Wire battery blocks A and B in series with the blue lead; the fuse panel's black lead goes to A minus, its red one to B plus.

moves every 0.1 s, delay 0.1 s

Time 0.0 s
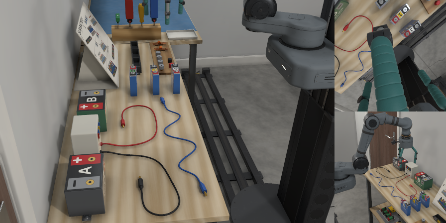C532 R501604577500600500487500599128e559521568

hold
R500502500
R500507500e500507500
R500513500e500514500
R500519500e500519500
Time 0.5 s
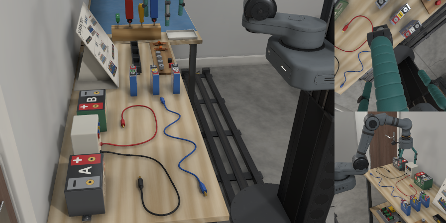C532 R501607577500600500487500599128e558522568

R500524500e500520500
R500525500e499521500
R500522500e500521500
R500521500e500521500
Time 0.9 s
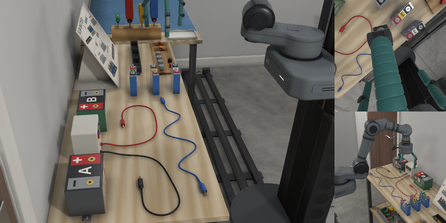C532 R501617577500600500487500599128e558531568

R500521500e500521500
R500521500e500521500
R500520500e500521500
R500519500e501521500
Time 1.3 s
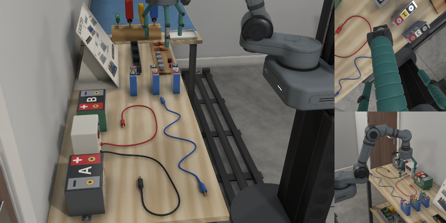C532 R501626577500600500487500599128e558540568

R500520500e500521500
R500521500e500521500
R500521500e500521500
R500521500e500521500
